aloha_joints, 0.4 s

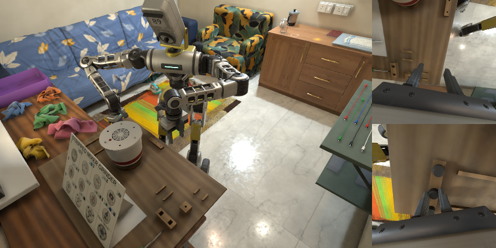R joints 62 81 -95 131 -116 69 152, 276 -307 40, 0 0 -100, 99 -12 0, 23. L joints 102 30 -95 88 -80 92 113, 480 120 244, 0 0 -100, -82 58 0, 51. Torso joints 396. Base. Camera 1123 347 927, -72 -20 -67, -24 97 -3
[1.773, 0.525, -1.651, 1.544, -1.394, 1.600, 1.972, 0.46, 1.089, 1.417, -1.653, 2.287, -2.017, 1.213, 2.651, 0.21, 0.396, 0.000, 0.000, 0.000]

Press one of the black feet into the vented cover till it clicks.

[1.774, 0.525, -1.651, 1.543, -1.393, 1.601, 1.972, 0.46, 1.288, 1.409, -1.664, 2.327, -1.869, 1.337, 2.651, 0.00, 0.396, 0.000, 0.000, 0.000]
